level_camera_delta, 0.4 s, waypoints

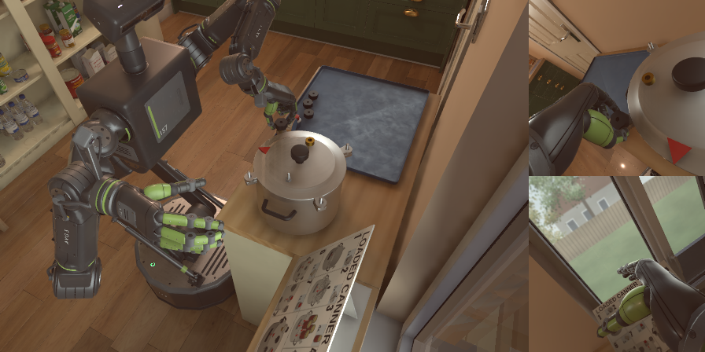R -113 487 355, 92 25 29, 34 -20 -92, 96, tips 15 -12 123, 21 106 124, 4 106 125, -13 107 122, -28 104 102. L 17 705 783, 0 100 1, -93 0 -37, 18, tips 16 -23 124, 15 -69 125, 7 -43 74, -10 -40 65, -21 -39 59. Base. Camera 898, -3 77 64, 100 4 0

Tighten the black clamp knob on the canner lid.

R500500500500500500500 L500500500500593501485t499493499i501507499m500500495r500500496l501500496 B500499500
